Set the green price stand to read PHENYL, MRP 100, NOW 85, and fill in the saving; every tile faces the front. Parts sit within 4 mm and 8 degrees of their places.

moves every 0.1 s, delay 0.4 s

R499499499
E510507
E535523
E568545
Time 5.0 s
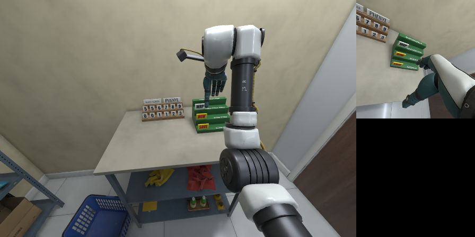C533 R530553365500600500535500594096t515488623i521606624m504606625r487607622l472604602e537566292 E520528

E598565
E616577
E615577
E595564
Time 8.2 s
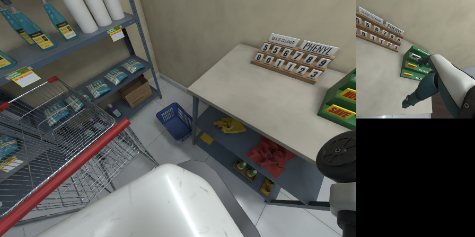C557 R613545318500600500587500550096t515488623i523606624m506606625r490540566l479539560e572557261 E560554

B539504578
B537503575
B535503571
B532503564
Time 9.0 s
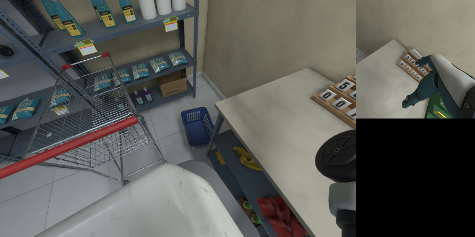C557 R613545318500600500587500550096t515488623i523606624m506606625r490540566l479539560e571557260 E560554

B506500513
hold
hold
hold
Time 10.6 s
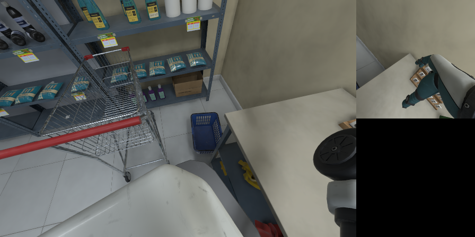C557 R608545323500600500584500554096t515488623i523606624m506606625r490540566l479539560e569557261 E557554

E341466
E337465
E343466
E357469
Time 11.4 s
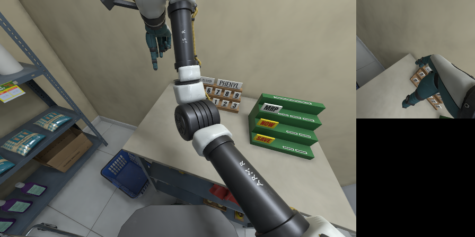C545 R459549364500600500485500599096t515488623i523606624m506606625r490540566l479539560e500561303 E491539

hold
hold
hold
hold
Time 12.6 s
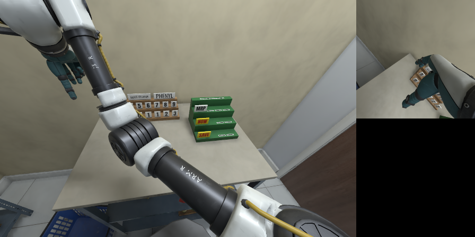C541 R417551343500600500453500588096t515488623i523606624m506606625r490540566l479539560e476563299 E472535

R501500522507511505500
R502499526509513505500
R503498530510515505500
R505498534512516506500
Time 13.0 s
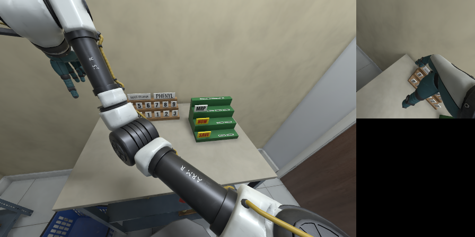C541 R417551348497600504461495592096t515488623i523606624m506606625r490540566l479539560e476564299 E472535

R508497536514517507500
R510495538516517507500
R512492539518517507500
R514490540520517507500
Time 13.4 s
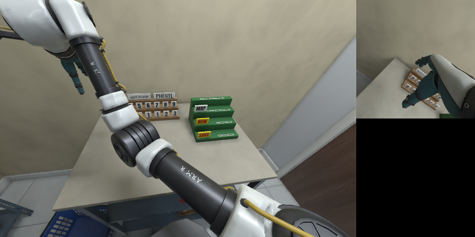C541 R418551360492598517480481596096t515488623i523606624m506606625r490540566l479539560e477565299 E472535

R516489540522516507500
R517485538524514506500
R517482534526512506500
R515480530527510505500
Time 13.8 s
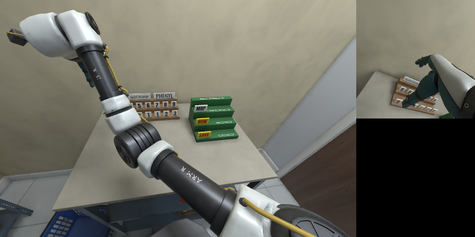C541 R422549377490591541506459591096t515488623i523606624m506606625r490540566l479539560e477569300 E472535

R514479527528508503500
R511478523529505501500
R507478517530501499500
R501479512529497497500
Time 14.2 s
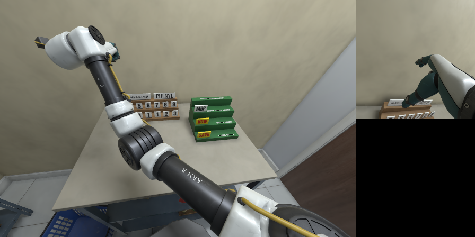C541 R429543394493571570526434570096t515488623i523606624m506606625r490540566l479539560e479573300 E472535

R494483507527493494500
R488487503526490492500
R482494499523487489500
R476501496520484486500
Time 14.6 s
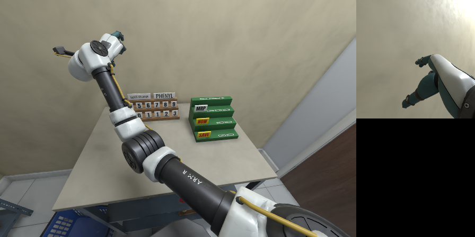C541 R433533404496538592529412537096t515488623i523606624m506606625r490540566l479539560e480577300 E472535

R472510493516481484500
R469517491511479483500
R469521490506478482500
R471522490502476483500e505504503
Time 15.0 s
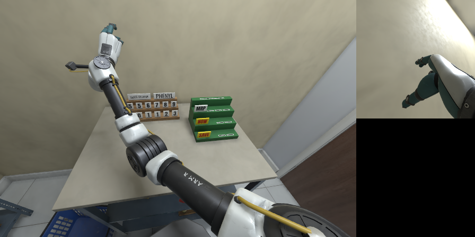C541 R427528406484507599514401509096t515488623i523606624m506606625r490540566l479539560e482582300 E472535

R476523490497476484500e504501504
R480523491491477484500
R487520492487479485500
R493521494483482486500
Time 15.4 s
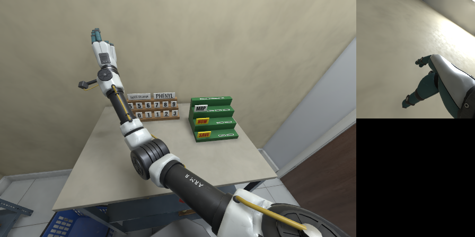C541 R414535403457500590490401495096t515488623i523606624m506606625r490540566l479539560e484586300 E472535

R499522496481486487500
R504522498478490487500
R509523499477494487500
R514523501476498487500
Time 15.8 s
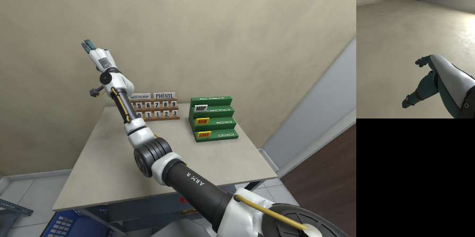C541 R406546400434523572469405502096t515488623i523606624m506606625r490540566l479539560e486585303 E472535

R518523502475501488500
R522521503475504488500
R525521502476507489500
R527518502477510490500
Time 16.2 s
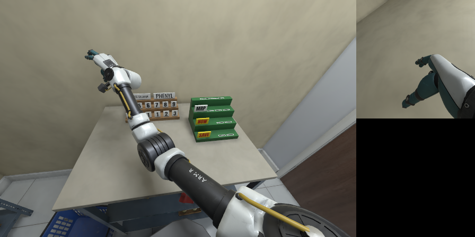C541 R408558399433554551451416525096t515488623i523606624m506606625r490540566l479539560e488582305 E472535

R528515502478512491500
R529512502479514492500
R529511501481514493500
R528509501483515494500
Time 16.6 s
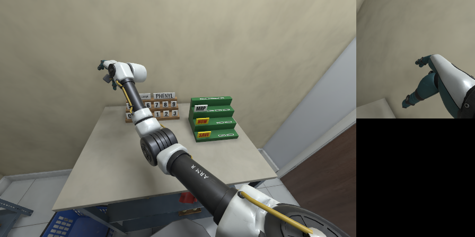C541 R418568400446578532443438554096t515488623i523606624m506606625r490540566l479539560e490580308 E472535

R526507500485515494500
R525505500487515495500
R523503499489513496500
R521502498490512496500
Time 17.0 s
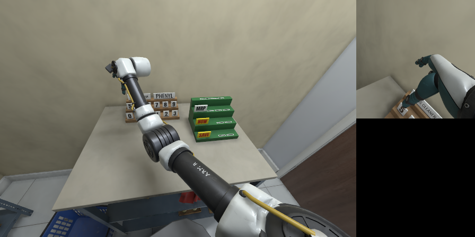C541 R430574401459590517450463579096t515488623i523606624m506606625r490540566l479539560e491578310 E472535

R518501498491511497500
R515501498493510497500
R512500498495508498500
R508499498497506499500
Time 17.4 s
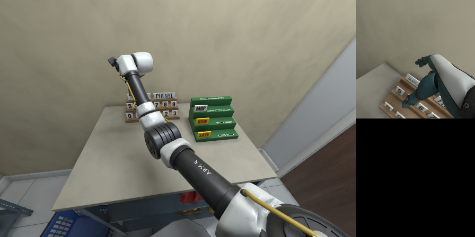C541 R440577401467594507466481592096t515488623i523606624m506606625r490540566l479539560e492576311 E472535

R506498498498504499500
hold
hold
hold
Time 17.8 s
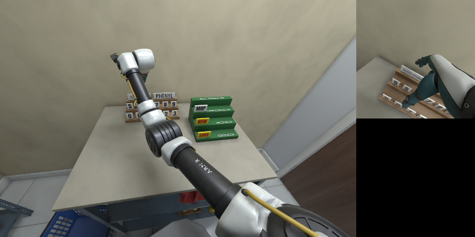C541 R446578400471596502478491597096t515488623i523606624m506606625r490540566l479539560e493575312 E472535

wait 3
R499497497
R499496497
hold
R500498498
hold
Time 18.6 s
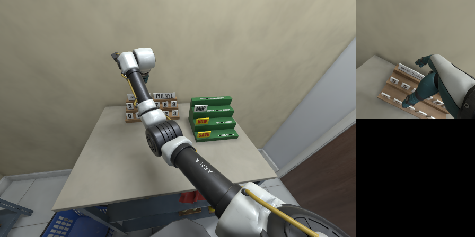C541 R448578400472596502480492598096t515488623i523606624m506606625r490540566l479539560e493575312 E472535

hold
hold
hold
hold
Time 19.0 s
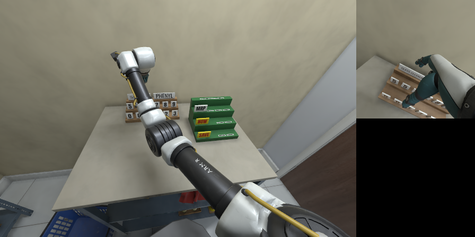C541 R447578400472596502480492598096t515488623i523606624m506606625r490540566l479539560e492575312 E472535

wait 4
R501498499t500508501i500489501m500492500
R503499499t500512501i500485501m500488500
R506499499t500513501i500487500m500488500
R509500500500501501500t500512500i501489500m500488500
R512501501t500513500i501488500m500488500
R514502502t500512500i500488500m500488500
R516502503500501501500t500512500i500488500m500488500
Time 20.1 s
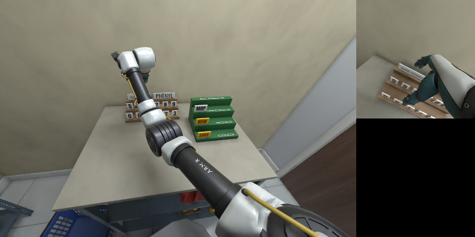C541 R448578400472596502480492598082t515497624i523593625m506597625r490540566l479539560e493576312 E472535

R518502505t500510500i500488500m500488500
R519503506500501501500t500509500i500488500m500488500
R521503507500501501500t500509500i500495500m500488500
R521503509500501501500t500510500i500495500m500495500
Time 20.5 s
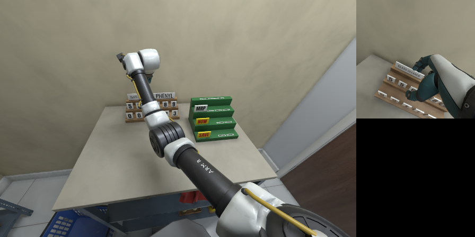C541 R453579401471596502481492598053t515512624i524578625m506582625r490540566l479539560e496579313 E472535

R522503510500501501500t500503500m500495500
R521503512500501501500t500504500
R521503513500502501500t500504499i499497499m500497499
R521503515t501513496i499494498m500494497r500501498l500500498
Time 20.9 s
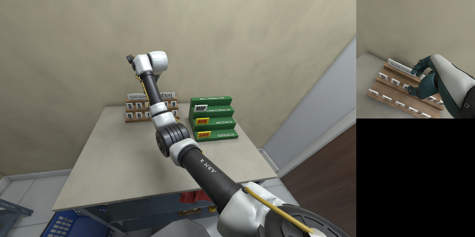C541 R461581404469595502483492598028t515524625i524566625m506567626r490540566l479539560e502581316 E472535

R520503515500501501500t500501500i500501500m501500500r500501500l501500500
R519502515500501502500i500502501m500502501l500500501
R518502515r500500501l500500501
R516502514500501501500i500501500
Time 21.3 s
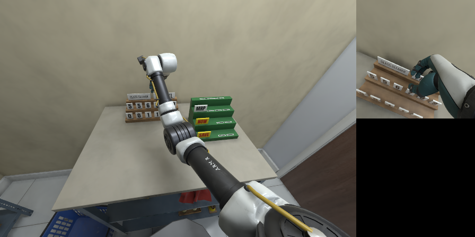C541 R470583410468595503485492599017t515530624i523562625m506563625r490540566l479539560e508581319 E472535

R514501513
R511500511501501501500
R509500509
R506500506
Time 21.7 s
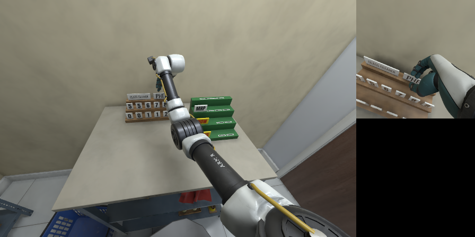C541 R478585417466594503486492599018t515531624i523563625m506564625r490540566l479539560e513578322 E472535

R504499503
R502498501
hold
hold
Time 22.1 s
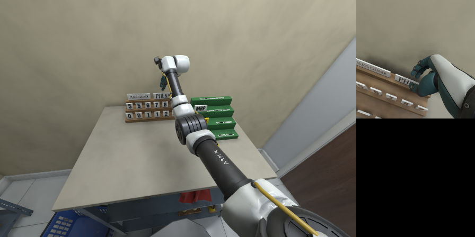C541 R482586422465594503487492599018t515530624i523563625m506564625r490540566l479539560e515575324 E472535

hold
R499509501
R498519504
R498527505
